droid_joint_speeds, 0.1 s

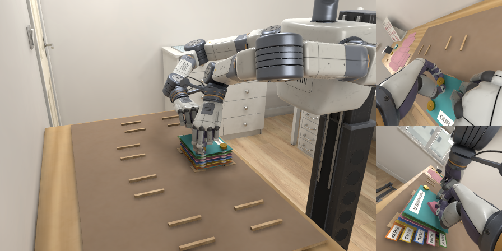R joints 73 51 -91 107 140 -33 -74, 461 -34 76, 0 51 -86, 0 86 51, 0, tips 21 44 81, 17 50 125, 6 43 75, -10 40 66, -22 39 60. L joints 100 13 -110 110 73 -101 146, 479 50 74, 0 -1 -100, -64 -77 0, 18, tips 16 -31 123, 23 -63 125, 6 -64 124, -10 -40 63, -21 -40 57. Torso joints 670. Base. Camera 815 876 518, -31 -87 -39, -94 34 -2

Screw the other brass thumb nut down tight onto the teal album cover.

[0.00, 0.01, 0.00, 0.01, 0.00, 0.00, 0.00, 1.00, 0.000, 0.000, 0.000, 0.000, 0.000, 0.000, 0.000, 0.000, 0.000, 0.000, 0.000, 0.000, 0.000, 0.000, 0.000, 0.00, 0.00, 0.00, 0.00, 0.00, 0.00, 0.00, 0.97, 0.002, -0.012, -0.004, 0.000, 0.000, 0.000, 0.000, 0.000, 0.000, 0.000, 0.000, 0.000, -0.004, 0.006, -0.014, 0.000, 0.000, 0.000, 0.00]
